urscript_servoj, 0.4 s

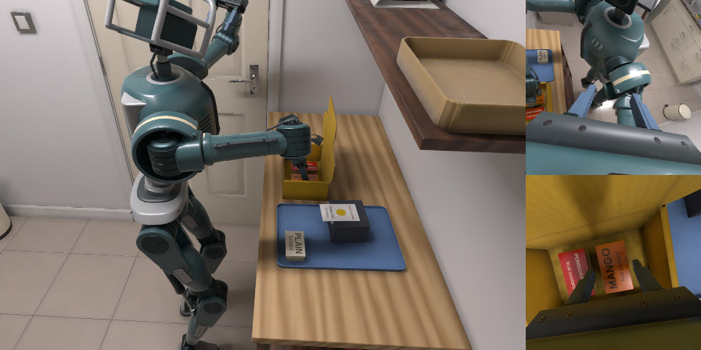R joints 93 -1 -114 87 -107 69 -77, 464 62 923, 34 -4 -94, -13 -99 -1, 66. L joints 91 63 -23 107 -9 115 -18, 173 267 1382, -45 -59 -68, -85 51 11, 62. Torso joints 455. Base. Camera 204 -982 1750, 8 78 -62, 100 -9 2
servoj([1.6211, -0.0203, -1.9865, 1.5253, -1.8662, 1.2007, -1.3497]) # right
rq_move(101) # right
servoj([1.5879, 1.0936, -0.4018, 1.8619, -0.1515, 2.0149, -0.3118]) # left
rq_move(112) # left
set_torso([0.455])
set_base([0.000, 0.000, 0.0000])

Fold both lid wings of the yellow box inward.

servoj([1.6628, -0.0041, -1.9501, 1.5452, -1.8193, 1.2349, -1.3670]) # right
servoj([2.0778, 1.2769, -1.1090, 1.8330, -0.1628, 2.0104, -0.6550]) # left
set_torso([0.453])
set_base([0.000, 0.000, -0.0001])
